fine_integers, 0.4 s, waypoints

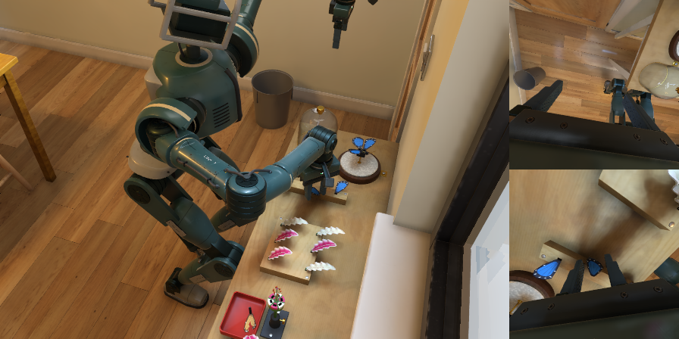R 428 -95 38, 1 0 -100, -72 -69 -1, 38. L 357 421 248, 0 0 -100, 0 -100 0, 110. Base. Camera 570 -1022 1084, -23 66 -72, 94 34 0
42846,-9527,3803,-28825,12364,-77,3838,35720,42129,24764,31408,-7,1,11000,0,0,0

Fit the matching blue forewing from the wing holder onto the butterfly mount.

42866,-9537,3793,-28811,12372,-92,2237,35722,42131,24765,31412,-10,2,11000,-11,-7,0
